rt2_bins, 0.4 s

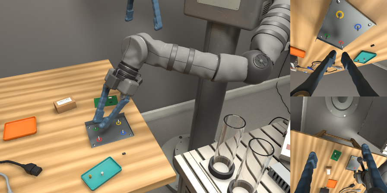R 397 -125 283, 0 0 -100, 0 100 0, 124. L 693 -33 68, 59 -10 -80, 8 99 -7, 15. Camera 1004 431 561, -60 -54 -59, -67 75 0

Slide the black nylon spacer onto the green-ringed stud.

0 128 128 128 128 128 128 0 130 150 128 128 139 184 224
